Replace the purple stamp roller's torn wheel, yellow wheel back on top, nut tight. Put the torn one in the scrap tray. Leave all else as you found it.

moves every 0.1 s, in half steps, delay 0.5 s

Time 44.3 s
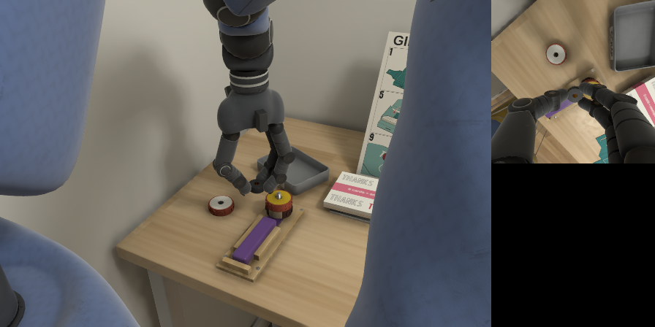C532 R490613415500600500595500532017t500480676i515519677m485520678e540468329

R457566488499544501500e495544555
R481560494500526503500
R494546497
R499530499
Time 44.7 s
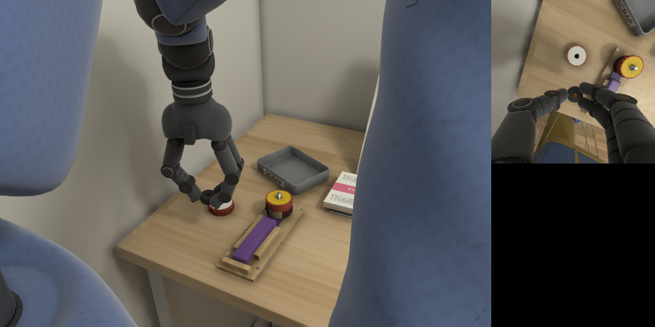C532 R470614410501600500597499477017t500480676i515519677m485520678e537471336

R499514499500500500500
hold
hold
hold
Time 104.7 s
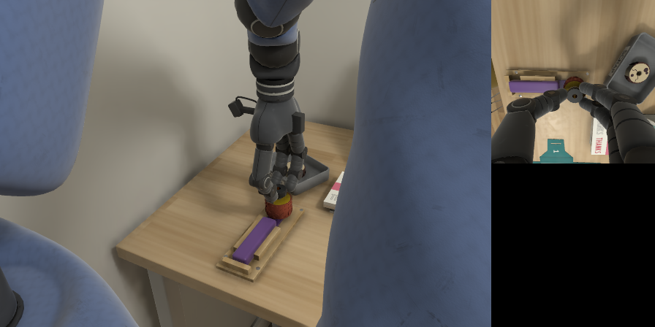C532 R503618418499600500554500584019t500479676i515520678m485522677e532465328

R496498502500598500500t500509497i500493498m500493498
R496498502500602500500t500510497m500492498e545524514
R497498503499602499500
R496498504499604499500i500492497
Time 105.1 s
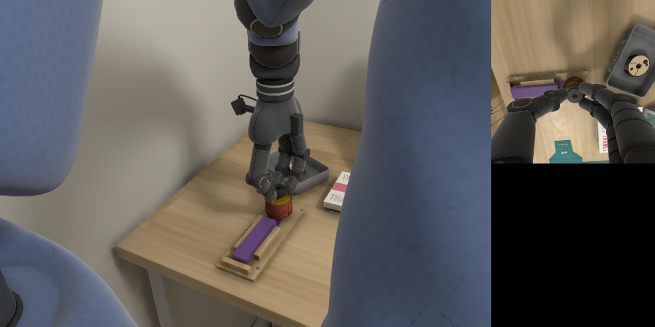C532 R503618418499600500567500574018t500480676i515519677m485521677e534465328

R496498504501604499500m500491497
R499500504501602499500e538528515
R499500501499602499500
R499498501499602499500
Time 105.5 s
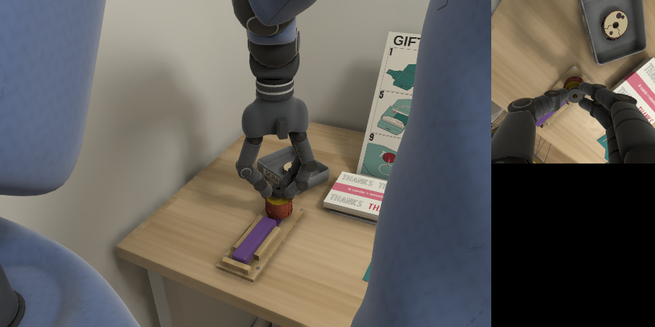C532 R503618419499600500599501511017t500480676i515519678m485521678e543470331

R500500503500602500500e539532514
R501500501500602500500
R500498500500602500500
R500500500499604499500e533532517
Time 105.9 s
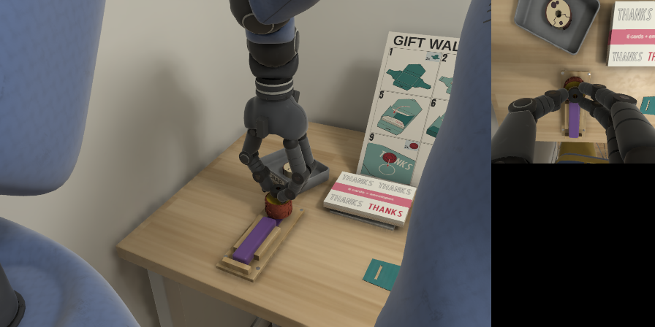C532 R503618420500600500579500439017t500480676i515519677m485521678e552475333

R500500500499602499500
R499500499499602499500
R500500497499602499500e527532511
R500500497499602499500
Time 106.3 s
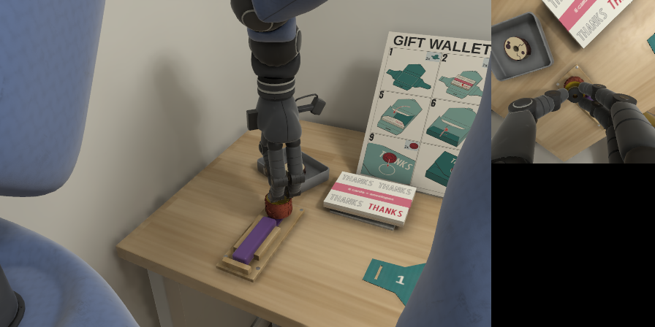C532 R504618420499600500515500401017t500480676i515519677m485521678e561482336

R499500499500600500500
R499500499500600500500e526532513
R498500496499600499500
R496500496499598499500
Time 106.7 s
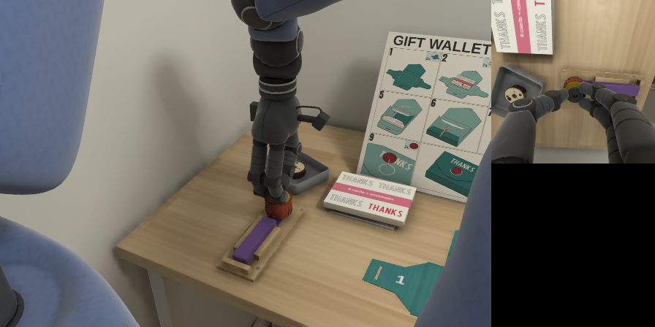C532 R504618420499600500443499418017t500480676i515519677m485521678e568489339

R494500497499598499500e519532512
R497500497499598499500
R496500496499598499500e517528511
R494500497500598500500
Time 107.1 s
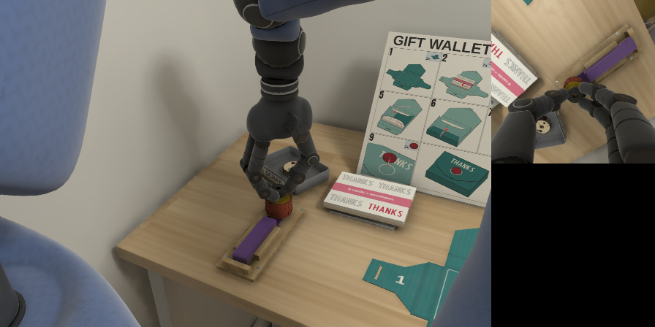C532 R505618419499600500402499479017t500480676i515519677m485521678e574495340

R494500497500598500500e516528512
R496500499499590499500i500493498e499500501
R493500499499572499500i500494498e489486498
R493498499501546499500t500504498i500497499m500496499
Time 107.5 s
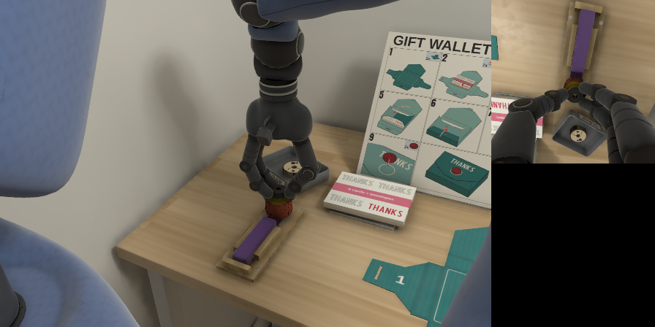C532 R505618418500600500413500550017t500480676i515519677m485521678e578501343

R499500499500516500500t500499500i500500499m500501500
R500500500500496500500t500498500i500502500m500502500
R497500500500490500500t500497500i500503500m500503500
R497500500500474500500t500496500i500504500m500504500
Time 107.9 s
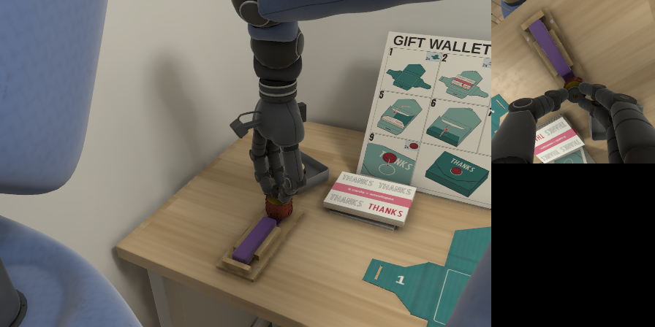C532 R504618418500600500464500593017t500480676i515519677m485521677e580504344

R499498501500452500500t500494500i500506500m500506500e491486495
R499496501500430500500
R499496501500412500500m500502500e484474491
R500498503500404500500i500502501
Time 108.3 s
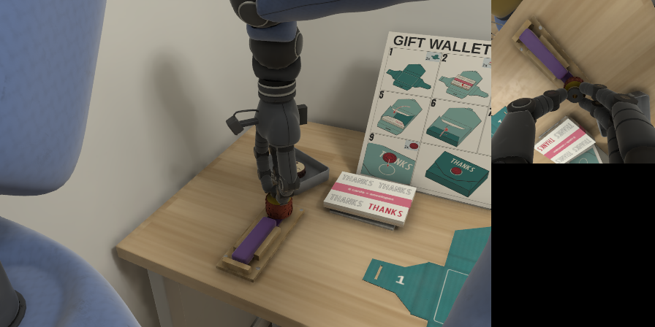C532 R504618418500600500474500597020t500478676i515520677m485522678e580504344

R500498503500402500500e481474491
R499498501501400501500
R499498501501400501500e478472488
R499498501500402500500
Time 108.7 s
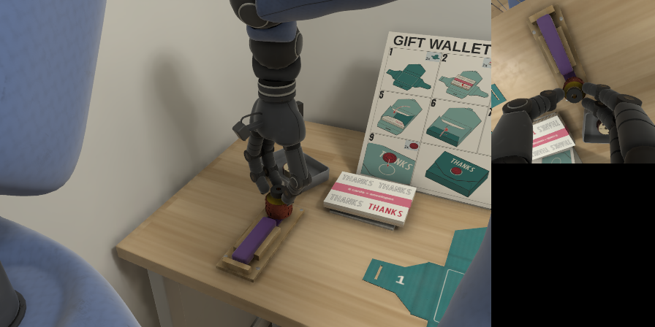C532 R504618418500600500438500579032t500473676i515526677m485528678e578501343

R496496502500402500500
R496498504500400500500e473472491
R497498503501400501500
R496498502501402501500e471472490
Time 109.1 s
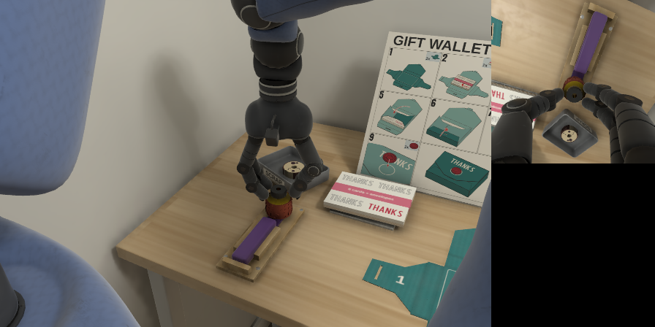C532 R504618419499600500401500516033t500472676i515527678m485527678e574495340

R496498502500400500500
R496496502501400499500
R496498502501400501500e468474490
R494498500501398501500
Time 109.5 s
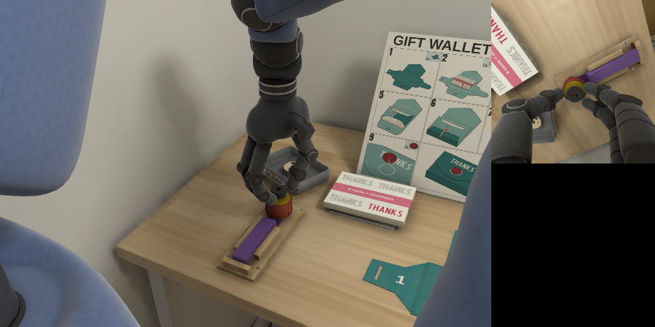C532 R504618419500600499416500445033t500472676i515527678m485527678e568488338

R496498499500396500500
R496498499500396500500e460474490
R494496500501398501500
R494498497501396501500
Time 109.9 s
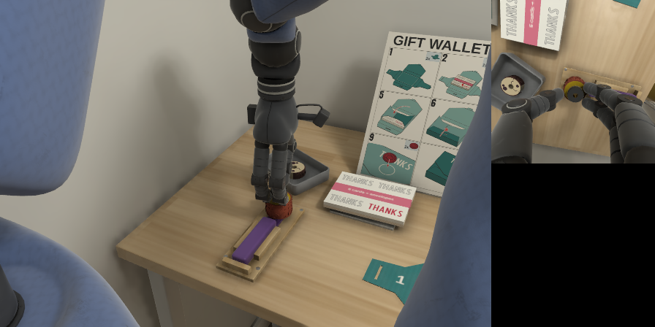C532 R504618420500600500485500401033t500472676i515527678m485527678e559480335

R497498497500396500500e457476491
R497498497500396500500
R496496499501396501500e454476491
R497498497501396501500
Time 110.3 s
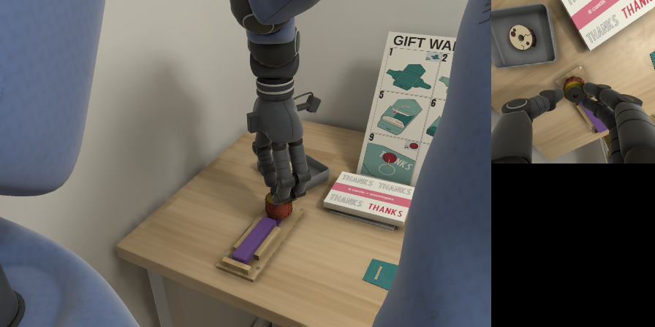C532 R503618420500600499550499413033t500472676i515527678m485527678e552475334

R498498496500396500500
R498498496500394500500
R498498496500396500500t500502500i500497500m500498500
R498498496501410501500t500504500i500495500m500490500e489496498
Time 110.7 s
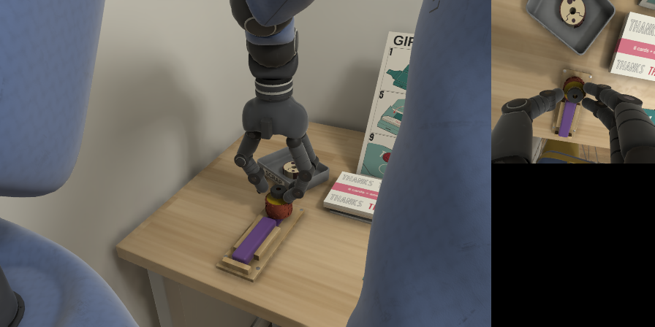C532 R503618419500600499596500473033t500472676i515527678m485527678e542470331

R500498497500426500500i500495500e531512504
R500498497500448500500t500504500i500495500m500496500e537514507
R499498499500470500500t500504500i500495500m500502500
R496498499500484500500t500504500i500495500
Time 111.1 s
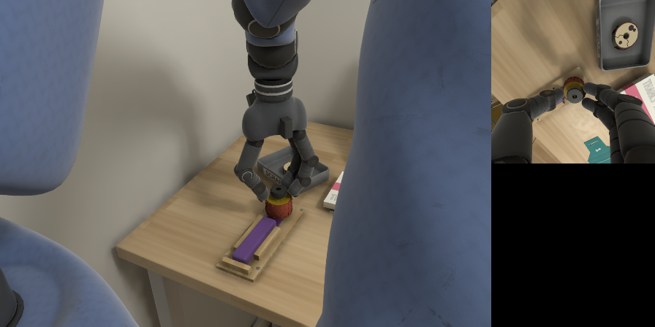C532 R503618419500600500587500548033t500472676i515527678m485527678e532465329

R496498499500490500500t500501500i500499500m500499500
Rt500504499i500497499m500494499
Rt500506497i500494497m500491498
Rm500493498
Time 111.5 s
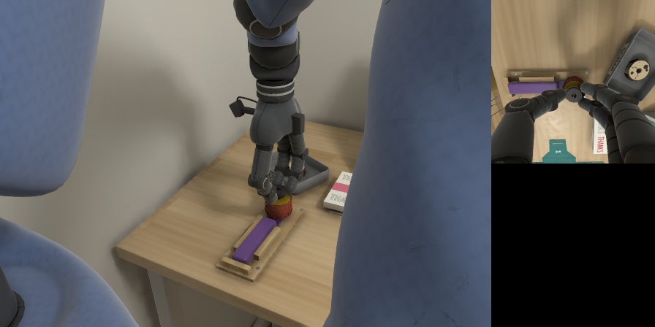C532 R503618418500600500555500584022t500476676i515522678m485520678e534466329

Rt500508497i500493498m500493498
Rm500493498
R497496500500520500500
R496498502500546500500
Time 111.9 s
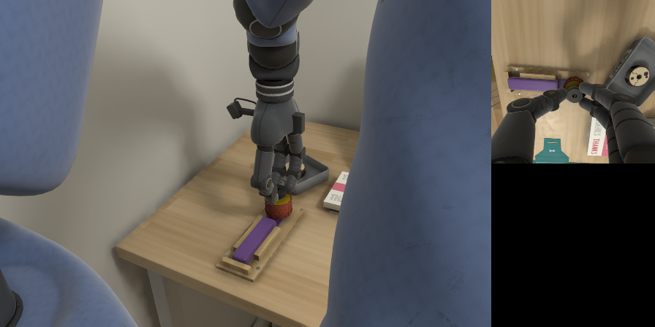C532 R503618418500600500549500587020t500478676i515520678m485521678e534465328

R496498502500572500500i500495498
R496498502499592499500t500509497i500494498m500492498
R496498502499602499500t500510496i500493497m500491497e543524515
R494498503500602500500t500511496
R496498504500602500500e543528515
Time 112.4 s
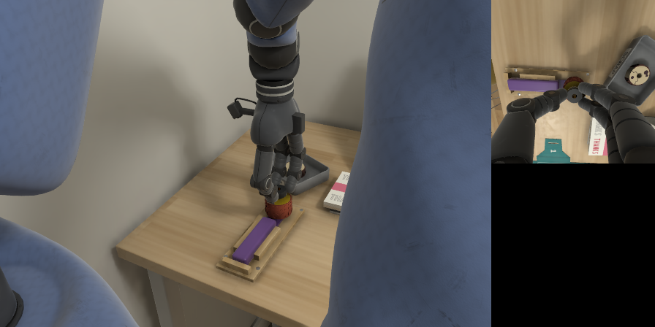C532 R503618418500600500554500584018t500479676i515518678m485520678e534465329

R497498503500604500500
R497498503500604500500
R499500504499604499500e538530518
R499498504499604499500
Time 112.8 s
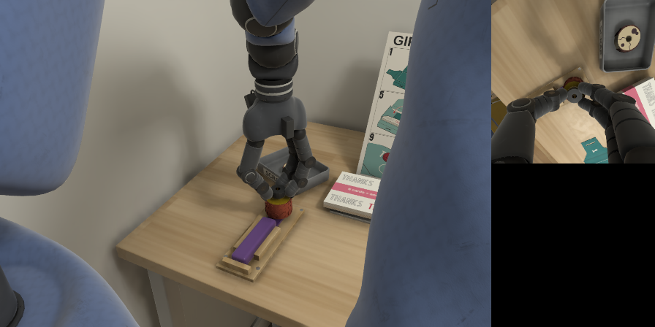C532 R503618419500600500593500536017t500479676i515518678m485520678e543470331

R499498504500604500500
R500500503501604499500e539532514
R501500501501604499500
R499498501499602499500e530532514
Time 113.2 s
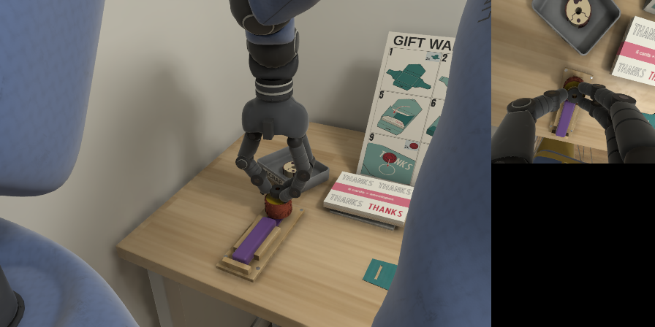C532 R503618419500600500592500461017t500479676i515518677m485520678e553476333

R500498500500602500500
R500500500500602500500e532532513
R500500500499600499500
R500498500499600499500
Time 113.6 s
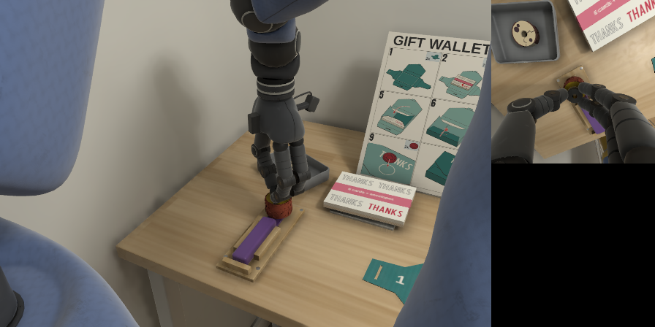C532 R503618420500600500538500408017t500480676i515518677m485520678e561482336

R500500500500598500500e527532511
R500500497501598499500
R498500496499600499500
R497500497499598499500e522532512
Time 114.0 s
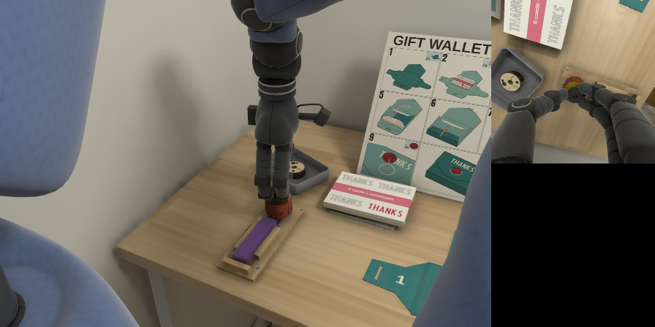C532 R504618420499600500464500407017t500480676i515518677m485520678e568488338

R497498497499600499500
R497498497499600499500e519530512
R497500497500600500500
R497500497501600499500e517528511
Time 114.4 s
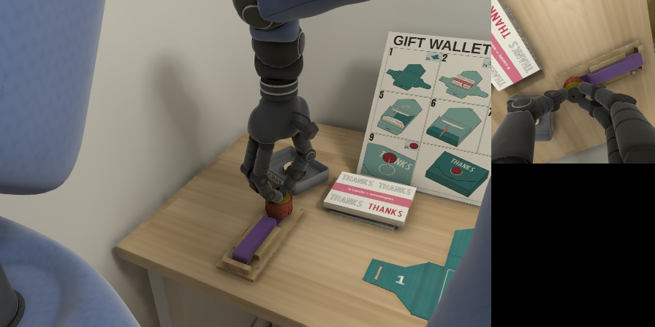C532 R505618419500600500410500455017t500480676i515518677m485520678e574495341

R494500497499598499500
R493498499499598499500e509526514
R493498499499586499500e494496500
R494500497500568500500t500508497i500494498e488484495
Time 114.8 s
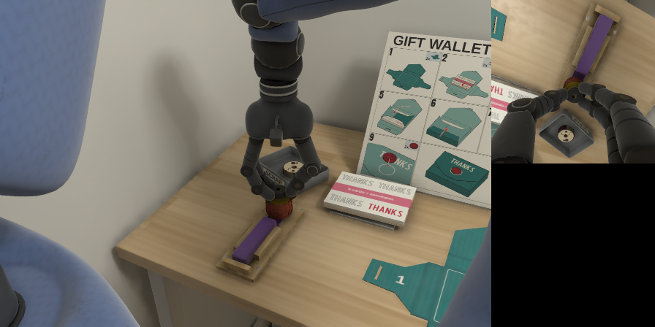C532 R505618418500600500404500527017t500480676i515518677m485520678e578501343

R496498499500540500500t500503499i500497499m500496499
R497498500500512500500t500499500i500501500m500501500
R497500500500494500500t500498500i500502500m500502500
R497498500500488500500t500497500i500504500m500504500
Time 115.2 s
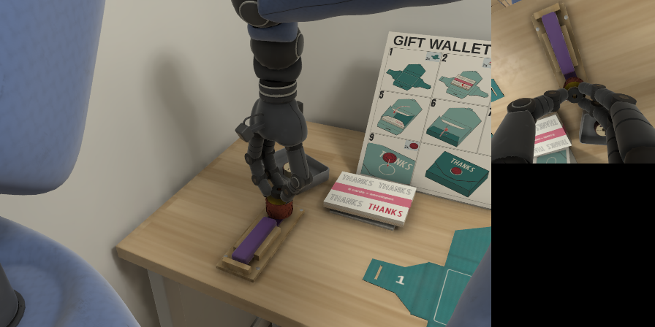C532 R504618418500600500447500585017t500480676i515518677m485520678e582507345

R497498500500470500500t500496500i500505500m500504500
R499498501500448500500t500495500i500506500m500506500e491486495
R499498501500426500500m500504500
R500498503500410500500e487476491
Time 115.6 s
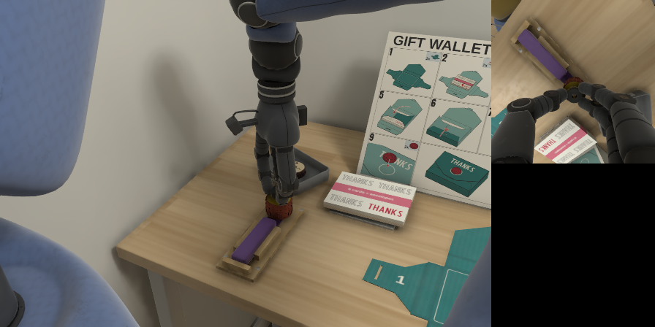C532 R504618418500600500477500597018t500479676i515519677m485520678e580505344

R500498503500402500500
R500498503500400500500t500499501i500501501e483472489
R499498501501400501500
R499496501501400501500e480472490
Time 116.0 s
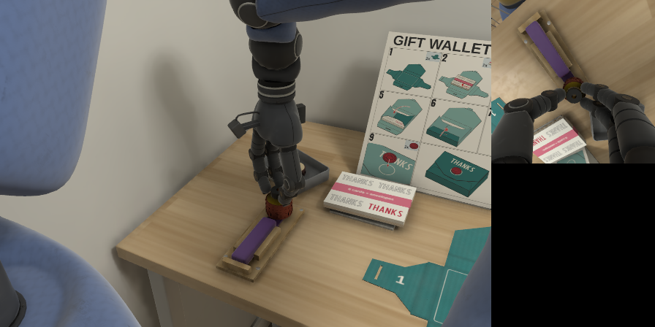C532 R504618418500600500456500590027t500474676i515523677m485525678e579503344

R499498501500402500500
R497498503500402500500e473472491
R497498503500400500500
R497496503501400501500
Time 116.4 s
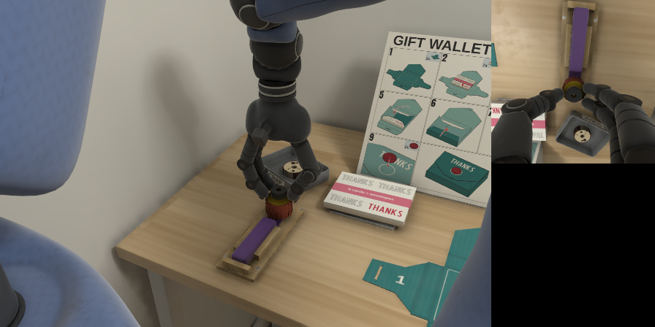C532 R504618419500600499408500540032t500472676i515526678m485527678e575497342

R496496502501402501500e473472491
R496498502500400500500
R494498500501400499500
R493498502501400501500e468474490
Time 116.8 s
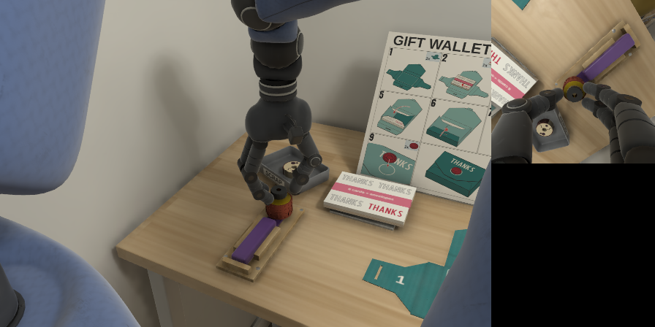C532 R504618419500600499409500459033t500471677i515527678m485527678e568489339

R494496500501398501500
R496496499500396500500
R496498499500396500500e463474490
R494498500501398501500
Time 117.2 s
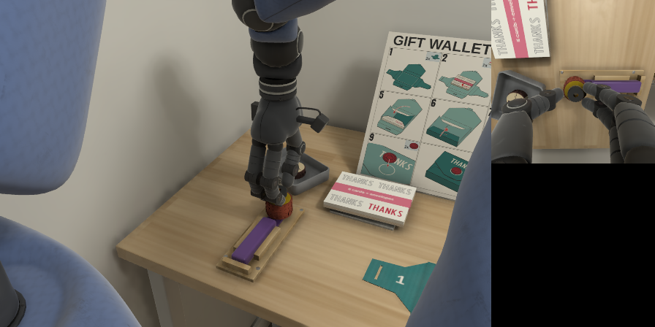C532 R504618420500600499452499412033t500471677i515527678m485527678e563484337

R494496497501398501500e460474488
R496496496500396500500
R497498497500396500500
R497498500501396501500e459478492
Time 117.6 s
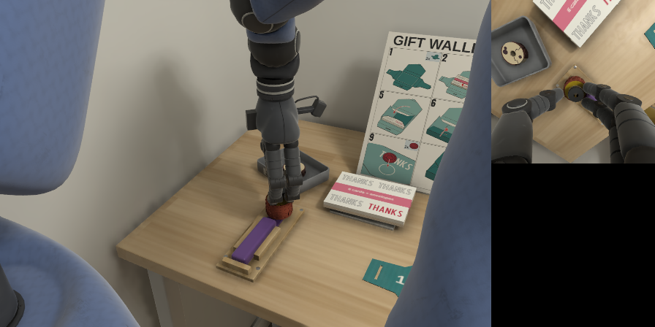C532 R503618420500600500526500404033t500471677i515527678m485527678e555478335

R497498497501396501500
R498496496500396500500
R498496496500396500500
R498498496500398500500t500505500i500495500m500496500
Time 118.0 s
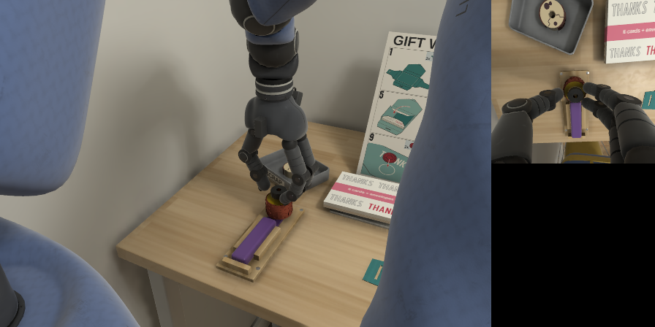C532 R503618419500600500586500449033t500471677i515527678m485527678e546472332

R500498497500412500500t500506500i500494500m500495500e489498498
R500498497500430500500t500506500
R500498497500452500500t500506500i500494500m500495500
R497498497500472500500t500501500m500495500
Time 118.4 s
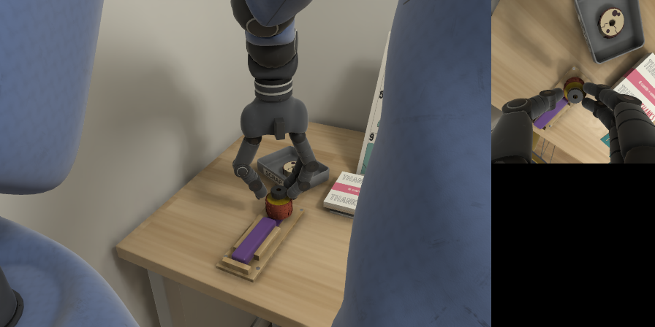C532 R503618419500600500597500524033t500471677i515527678m485527678e536467330

R499498499500486500500t500501500i500499500m500499500
R499498499500492500500t500504498i500498499m500497499
R497498500t500508497i500496498m500496498
Rt500509497i500494498m500494498
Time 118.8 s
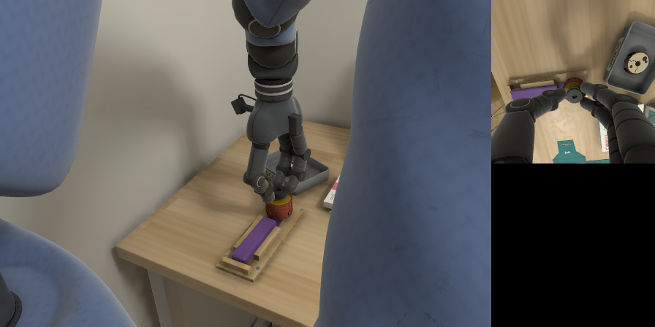C532 R503618418500600500559500581023t500477677i515521678m485523678e530464328

Rt500508497
Rt500508497i500494498m500494498
R499498499500504500500
R497498500500524500500
